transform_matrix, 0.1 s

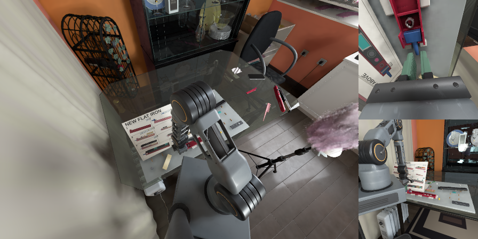R 263 230 44, -1 -1 -100, -76 -64 2, 13. Base. Head 12 58. Camera 7 181 828, 52 11 -85, 21 -98 0
matrix: 0.644 -0.765 -0.008 0.263 -0.765 -0.644 -0.015 0.230 0.006 0.016 -1.000 0.044; gripper: 0.013
base: 0.000 0.000 0.000
head: 0.208 1.013

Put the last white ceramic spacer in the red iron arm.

matrix: 0.651 -0.759 -0.001 0.278 -0.759 -0.651 -0.022 0.219 0.016 0.015 -1.000 0.078; gripper: 0.053
